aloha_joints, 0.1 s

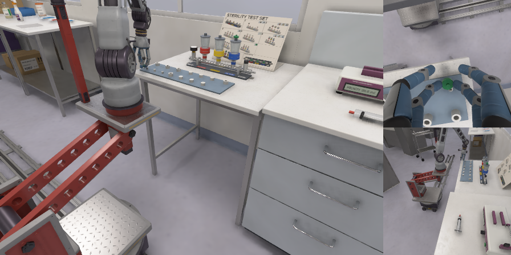R joints -31 13 131 8 42 -56, 603 207 909, -13 3 -99, 17 99 0, 44, tips 18 -30 146, 18 30 146, -18 19 148, -18 -18 148. Torso joints 354. Base. Camera -240 -769 1316, 67 50 -55, 60 -80 0
[-0.538, 0.232, 2.279, 0.137, 0.738, -0.973, 0.35, 0.018, -0.030, 0.146, 0.018, 0.030, 0.146, -0.018, 0.019, 0.148, -0.018, -0.018, 0.148, 0.354, 0.000, 0.000, 0.000]

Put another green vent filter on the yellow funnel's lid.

[-0.427, 0.165, 2.233, 0.134, 0.826, -0.828, 0.35, 0.018, -0.030, 0.146, 0.018, 0.030, 0.146, -0.018, 0.010, 0.145, -0.018, -0.009, 0.145, 0.354, 0.000, 0.000, 0.000]
